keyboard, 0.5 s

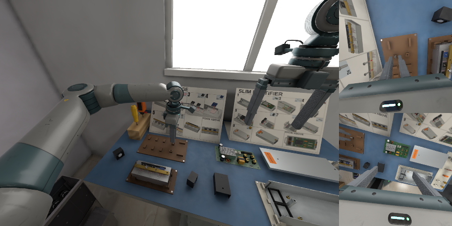R 319 210 284, 0 100 0, 99 0 -15, 128. L 19 428 439, 0 100 -1, -24 -1 -97, 20. Base. Camera 483, 0 53 85, 100 0 0

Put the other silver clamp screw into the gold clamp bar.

L> a1 f10
